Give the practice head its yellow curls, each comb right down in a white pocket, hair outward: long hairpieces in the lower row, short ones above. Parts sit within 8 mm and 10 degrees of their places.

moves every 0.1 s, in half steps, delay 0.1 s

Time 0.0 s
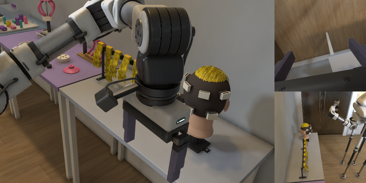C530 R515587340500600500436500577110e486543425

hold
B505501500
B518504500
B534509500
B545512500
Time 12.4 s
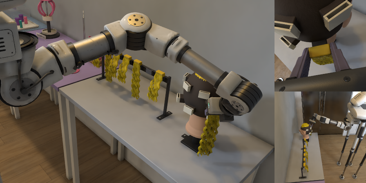C530 R576628442496571571600500506039e505562447

hold
R500504500500500500520
hold
hold
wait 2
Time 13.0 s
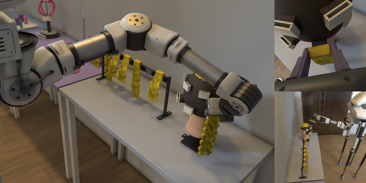C530 R576629442496570571600500506046e505562447

hold
hold
hold
R500488488
R498476478
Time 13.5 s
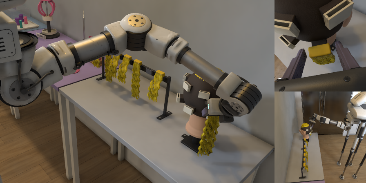C530 R576629442496571571600500506059e505562447

R484464470500506500500
R466460474500512500500
R438462486500520500500
R416468504501526502500
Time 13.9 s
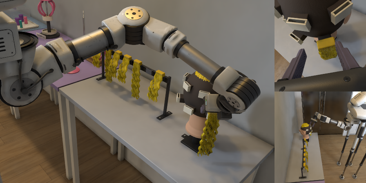C530 R572621436500571571600500500059e504557447

R404478523501528502500
R403488540500528500500
R408496556500526500500
R416500570498524501500e388498582
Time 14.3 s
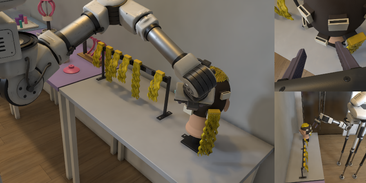C530 R552617441515570570598500479059e487547461

R428500581499522503500e380516584
R436502590501520502500e374536581
R444502597500520500500e366532565
R450502598500518500500e361544556
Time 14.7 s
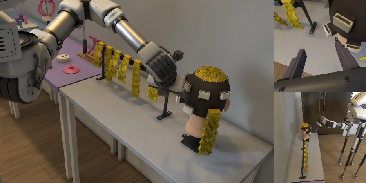C530 R537617458525571566593500464059e462549477

R453500601500518500500e361534537
R454502602500518500500
R457502603500516500500
R456502601500516500500
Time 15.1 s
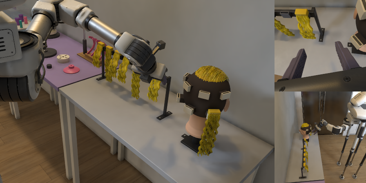C530 R527618479534571562588500452059e433555485

R457502603502518499500
R457502603500518500500e393508481
R459502602500516500500e407504477
R459502602500516500500e420506476
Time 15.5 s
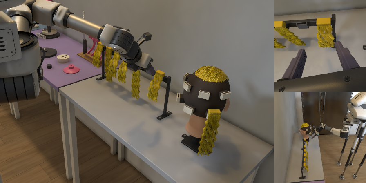C530 R518618500541571557581500441059e408558482

R459504602500518500500e434508477
R461504601500518500500e445506479
R465506596500516500500e463506485
R471508588500514500500e478506490
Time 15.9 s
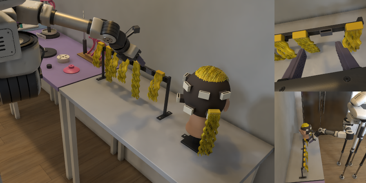C530 R509619521548571552573500432059e394559477

R482510567500510500500
R492510545502506499500
R499506522
R500504507
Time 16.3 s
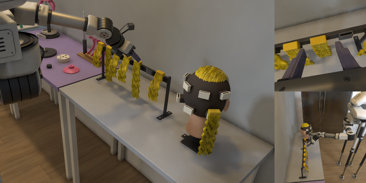C530 R505621534552570549568500427059e391561476

hold
hold
R505510504
R512520512
R520532521
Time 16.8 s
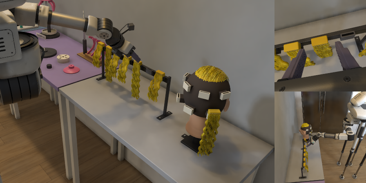C530 R506622534552570549569500427059e392562477

R524538525
R523534523
R519524516
R510512508
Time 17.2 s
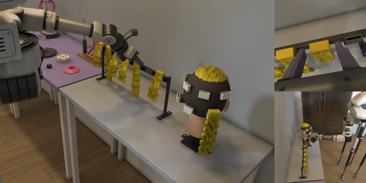C530 R511629539552570549569500427059e398568481

hold
R500500500
R500500500500500500460
R500500500498500501460
